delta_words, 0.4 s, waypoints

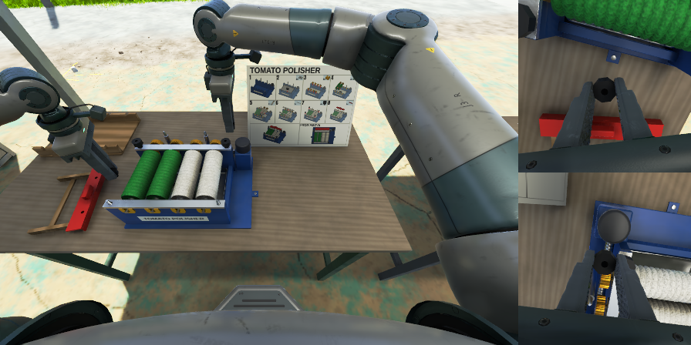R -91 384 487, 0 100 0, 1 0 -100, 27. L -449 458 358, 0 100 0, 39 0 -92, 27. Base. Head 0 52. Camera 567, 0 79 61, 100 0 0

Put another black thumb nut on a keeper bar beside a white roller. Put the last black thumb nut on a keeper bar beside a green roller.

R left 3 up 9 near 62 ccw 46 close 27 L right 17 up 35 near 32 ccw 46 close 10 B500500500 E501500
